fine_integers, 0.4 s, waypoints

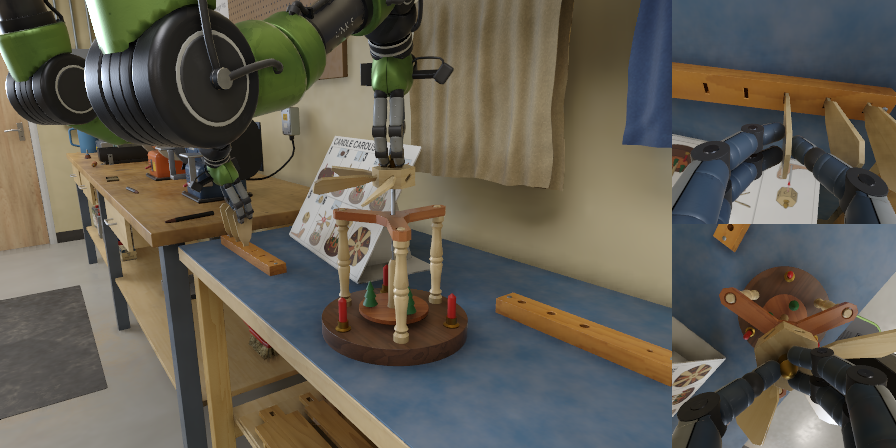R 502 -129 278, 0 0 -100, -88 -47 1, 4, tips 0 -11 144, 12 12 146, -12 10 146. L 580 397 100, 32 -12 -94, 22 97 -5, 2, tips 0 12 145, 12 -7 147, -12 -7 147. Base. Camera -72 -590 361, 68 69 -24, 71 -70 -3
50198,-12887,27820,26929,-16074,-37,440,0,-1073,14387,1152,1165,14568,-1152,989,14566,57960,39697,9959,2968,27805,-1205,174,0,1153,14548,1151,-747,14670,-1152,-714,14693,0,0,0

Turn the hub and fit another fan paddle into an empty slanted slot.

50252,-12884,27864,27058,-15833,-50,0,0,24,13889,1151,141,14147,-1151,89,14166,57907,39773,10314,2967,27807,-1206,12,0,-552,13712,1152,363,14105,-1151,386,14119,3,19,3
